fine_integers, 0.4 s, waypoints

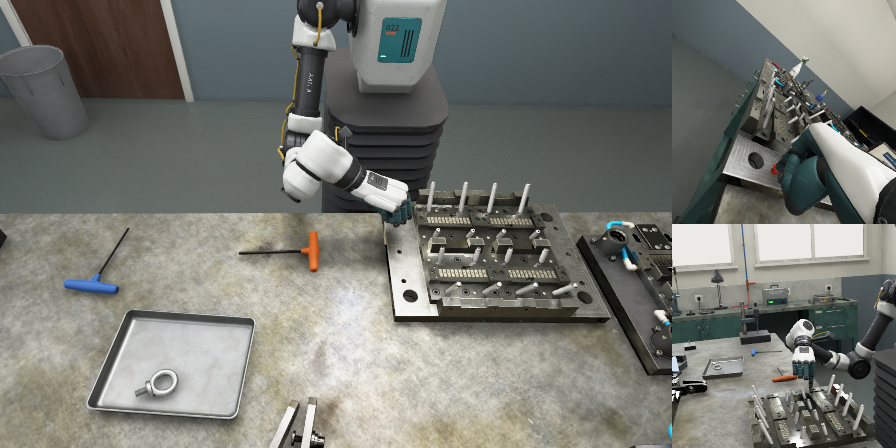R 448 -28 45, 8 30 -95, 24 92 31, 0, tips 21 44 81, 17 50 125, 6 44 75, -10 40 66, -22 39 60. Camera 1022 -208 686, -66 6 -75, 5 100 5
44781,-2753,4479,3958,30393,4805,0,2129,4441,8053,1677,5026,12522,631,4376,7457,-975,4032,6605,-2222,3878,5986

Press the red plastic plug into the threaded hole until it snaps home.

44723,-2970,4450,3960,30394,4801,0,2125,4453,8059,1516,5594,12551,622,4367,7481,-974,4038,6603,-2245,3809,6059
